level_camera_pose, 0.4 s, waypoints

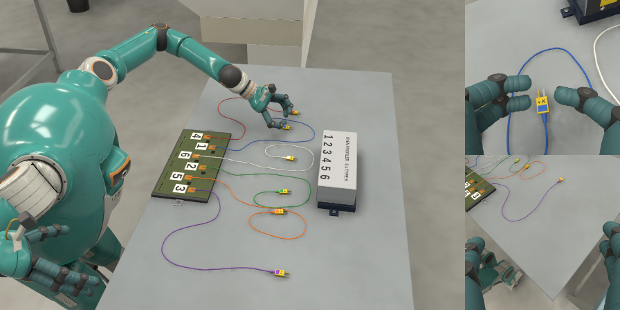R -317 655 536, 64 64 42, 53 3 -85, 126, tips 0 -75 146, 12 74 147, -12 74 147. L 137 876 1254, 77 62 -16, -39 26 -88, 22, tips 0 20 130, 12 -19 130, -12 -19 130. Base. Camera 923, -3 63 78, 100 5 0
R421664384564564542553503415126t500500500i500500500m500500500 L534719563577562484461526412022t500500500i500500500m500500500 B500500500

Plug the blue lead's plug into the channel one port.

L534721564577562484461526412022
